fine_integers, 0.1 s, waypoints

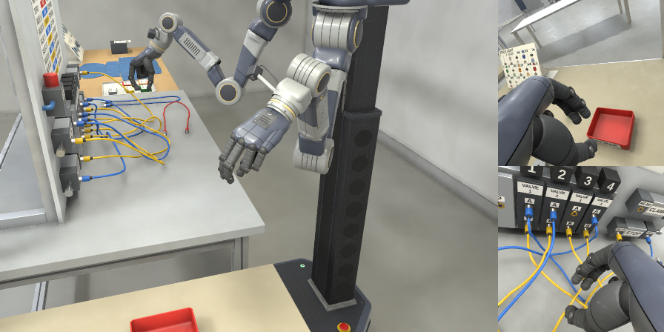R 507 -359 1052, 4 23 -97, 86 -50 -8, 27, tips 15 26 125, 24 68 126, 6 68 125, -10 40 66, -21 39 59. L 412 453 1102, 32 -8 -94, -78 -60 -21, 27, tips 15 -26 124, 23 -68 125, 6 -68 126, -10 -41 66, -22 -39 60. Base. Camera 620 1170 1492, -28 -85 -45, -95 31 1
50713,-35897,105250,-25631,-14607,-2298,2714,1485,2561,12453,2360,6765,12564,636,6784,12548,-971,4019,6584,-2112,3920,5947,41177,45280,110244,-26991,13763,-5014,2718,1517,-2565,12448,2346,-6772,12540,649,-6794,12570,-1008,-4059,6626,-2155,-3873,5952,0,0,0

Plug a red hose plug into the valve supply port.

49623,-37963,105338,-25078,-15823,-2145,2670,1465,2573,12442,2379,6747,12589,623,6837,12509,-983,4036,6564,-2089,3912,5952,41174,45396,110169,-26997,13761,-5018,2718,1517,-2565,12448,2346,-6772,12539,650,-6794,12570,-1008,-4059,6626,-2155,-3873,5952,1,0,0
